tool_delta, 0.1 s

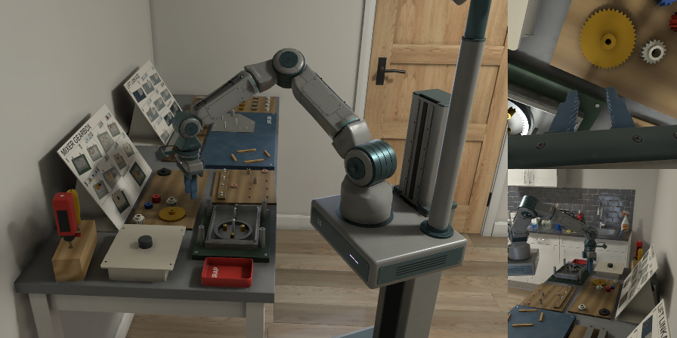R -190 750 1382, 1 100 0, -46 1 89, 35. Base. Camera 842, 0 44 90, 100 -1 0

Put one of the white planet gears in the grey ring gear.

R518553508499500500500
